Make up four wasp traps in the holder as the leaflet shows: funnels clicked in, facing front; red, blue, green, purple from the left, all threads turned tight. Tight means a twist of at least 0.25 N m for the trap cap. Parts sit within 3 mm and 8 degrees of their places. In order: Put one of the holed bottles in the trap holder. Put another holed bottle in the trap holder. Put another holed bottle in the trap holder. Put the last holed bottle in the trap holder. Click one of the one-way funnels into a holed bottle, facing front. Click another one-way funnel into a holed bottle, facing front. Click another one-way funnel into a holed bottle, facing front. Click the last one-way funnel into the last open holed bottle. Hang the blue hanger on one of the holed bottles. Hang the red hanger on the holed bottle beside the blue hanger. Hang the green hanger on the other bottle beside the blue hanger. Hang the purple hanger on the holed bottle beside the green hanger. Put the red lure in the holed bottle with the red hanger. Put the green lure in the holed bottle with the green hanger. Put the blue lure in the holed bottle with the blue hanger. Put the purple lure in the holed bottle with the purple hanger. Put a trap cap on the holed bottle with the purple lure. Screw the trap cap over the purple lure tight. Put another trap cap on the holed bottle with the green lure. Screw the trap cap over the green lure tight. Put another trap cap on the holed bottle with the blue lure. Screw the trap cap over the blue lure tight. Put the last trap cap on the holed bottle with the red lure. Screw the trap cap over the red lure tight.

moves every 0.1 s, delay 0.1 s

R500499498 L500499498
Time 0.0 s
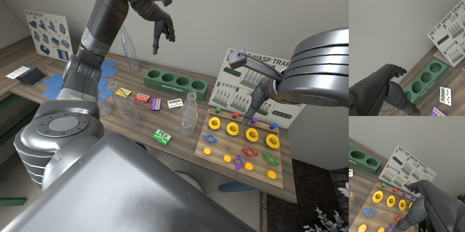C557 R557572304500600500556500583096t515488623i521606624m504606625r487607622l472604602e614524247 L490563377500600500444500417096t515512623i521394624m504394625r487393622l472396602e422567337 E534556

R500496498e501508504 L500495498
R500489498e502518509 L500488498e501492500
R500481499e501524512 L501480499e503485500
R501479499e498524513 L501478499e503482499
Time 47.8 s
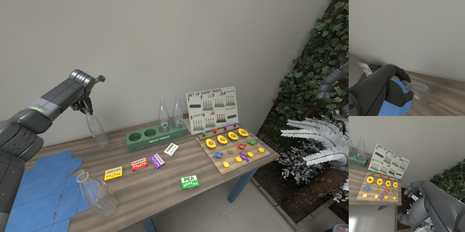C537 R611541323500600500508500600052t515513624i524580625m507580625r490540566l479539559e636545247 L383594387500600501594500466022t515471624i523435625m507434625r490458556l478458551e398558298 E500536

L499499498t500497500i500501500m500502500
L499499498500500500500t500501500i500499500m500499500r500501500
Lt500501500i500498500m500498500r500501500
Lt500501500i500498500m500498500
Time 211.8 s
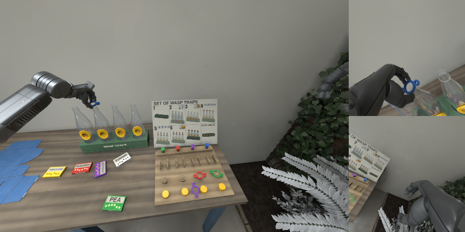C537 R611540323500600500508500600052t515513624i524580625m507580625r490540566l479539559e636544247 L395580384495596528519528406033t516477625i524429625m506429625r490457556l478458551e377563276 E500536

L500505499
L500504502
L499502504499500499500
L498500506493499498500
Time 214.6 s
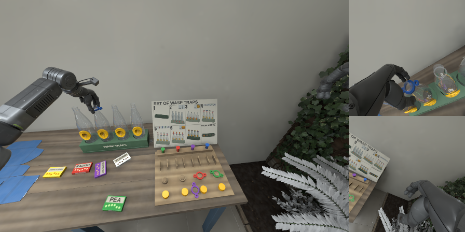C537 R611540323500600500508500600052t515513624i524580625m507580625r490540566l479539559e636544247 L395587385501600500521500402047t515484625i524422626m506422626r490459561l478460555e386560287 E500536

L500483499
L500472499l500500502
L500465499r500499501
L506464496r500499501
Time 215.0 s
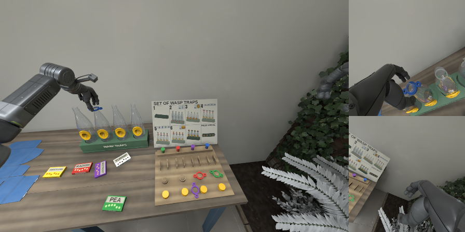C537 R611540323500600500508500600052t515513624i524580625m507580625r490540566l479539559e636544247 L395582385501600500521500402047t515485625i524422626m506422626r490461564l478461559e386558288 E500536

L518465492r500499501
L532472486
L545483481
L553494477500501500500e499498500
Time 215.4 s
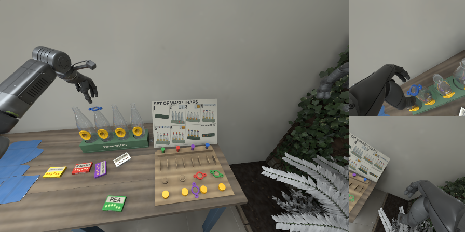C537 R611540323500600500508500600052t515513624i524580625m507580625r490540566l479539559e636544247 L401570383501600500521500402047t515485625i524422626m506422626r490460566l478461559e388553289 E500536

L556499476
L556499475499501500500
L556499476
L556499477
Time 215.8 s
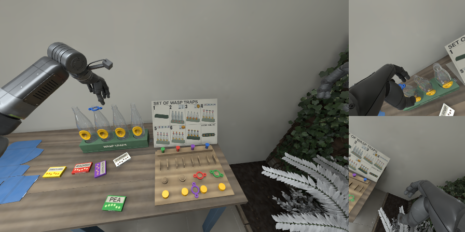C537 R611540323500600500508500600052t515513624i524580625m507580625r490540566l479539559e636544247 L422568375500600500520500402047t515485625i524422626m506422626r490460566l478461559e388553290 E500536

L556499477500501500500
L556499476
L556499476e519495515
L555500476
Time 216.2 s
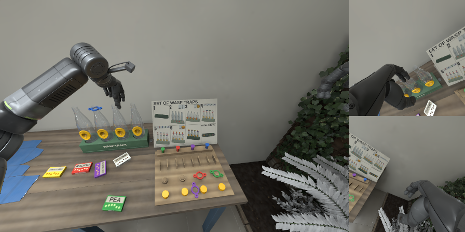C537 R611540323500600500508500600052t515513624i524580625m507580625r490540566l479539559e636544247 L443568366500600500519500402047t515485625i524422626m506422626r490460566l478461559e393553294 E500536

L556501476
L555505477499501500500
Re500500501 L555509477e529491516
L553515478500501500500e528490514
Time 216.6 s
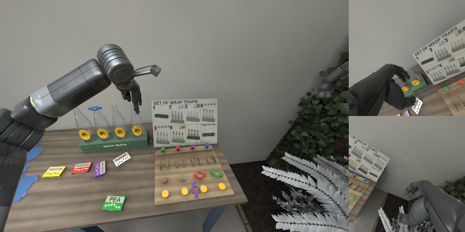C537 R611540323500600500508500600052t515513624i524580625m507580625r490540566l479539559e636543247 L465569357500600500519500402047t515485625i524422626m506422626r490460566l478461559e403551301 E500536

Re500499500 L551521478e527487512
L547528479500501499500e529496512
L544533480e530506511
L541538482e531515512
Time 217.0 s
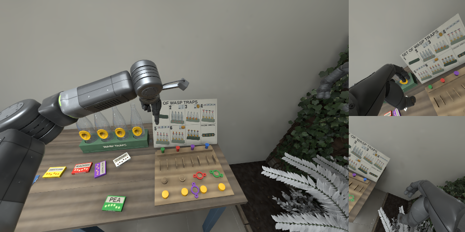C537 R611540323500600500508500600052t515513624i524580625m507580625r490540566l479539559e636544247 L484577350500600500518500402047t515485625i524422626m506422626r490460566l478461559e414548306 E500536

L538543484500501500500e532520511
L535547485e530523509
L532549486500501500500e529526507
L531550486e528527505
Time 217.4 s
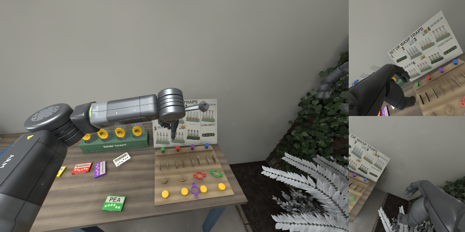C537 R611540323500600500508500600052t515513624i524580625m507580625r490540566l479539559e636544247 L500593343500600500516500401047t515485625i524422626m506422626r490460566l478461559e425555311 E500536

L530550486e529528503
L530550486500501499500e530528501
L530550486e531529499
L530550487500501500500e532527498
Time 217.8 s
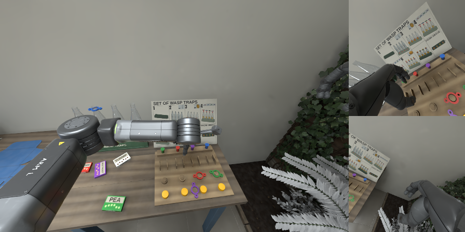C537 R611540323500600500508500600052t515513624i524580625m507580625r490540566l479539559e636544247 L512613339500600499516500401047t515485625i524422626m506422626r490460566l478461559e436565312 E500536

L531549486
L531549487501501500500e533534492
L531549486e532548484
L526544488e527548481
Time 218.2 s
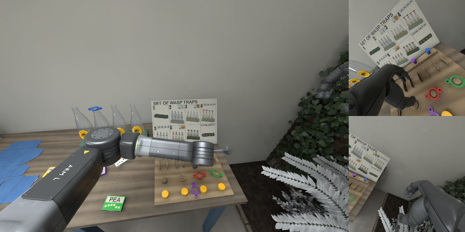C537 R611540323500600500508500600052t515513624i524580625m507580625r490540566l479539559e635544247 L524631334499600499515499401047t515485625i524422626m506422626r490460566l478461559e448576310 E500536

L519532490e520537483
L510518495e512521489
L504507497e506511494
hold
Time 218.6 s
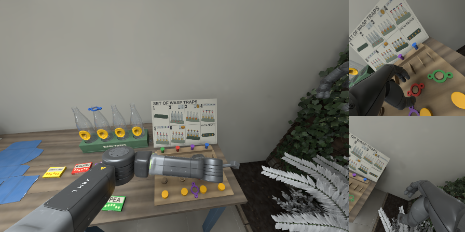C537 R610540323500600500508500600052t515513624i524580625m507580625r490540566l479539559e635544247 L532645330500600500514500401047t515485625i524422626m506422626r490460566l478461559e456591305 E500536

hold
hold
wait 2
L500506500500501500500
L500513500500502500500e501511494
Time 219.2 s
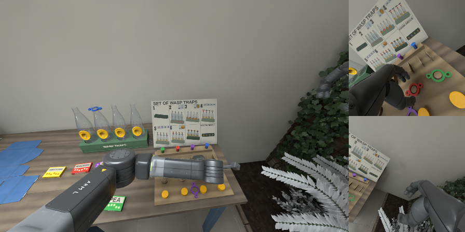C537 R610540323500600500508500600052t515513624i524580625m507580625r490540566l479539559e635544247 L532646330500600500514500401047t515485625i524422626m506422626r490460566l478461559e456592304 E500536

L500518499500503500500e500518490
L500517499e500517491
L500511499
L500504500500501500500
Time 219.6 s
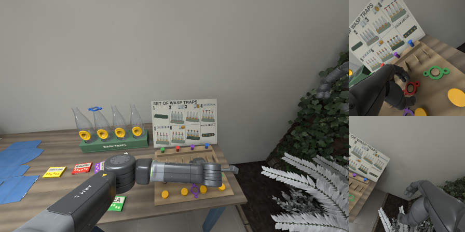C537 R610540323500600500508500600052t515513624i524580625m507580625r490540566l479539559e635544247 L533652330500600500511500401047t515485625i524422626m506422626r490460566l478461559e456597301 E500536

hold
L499499499t500497500i500504500m500503500
Lt500494500i500506500m500505500
Li500506500m500505500
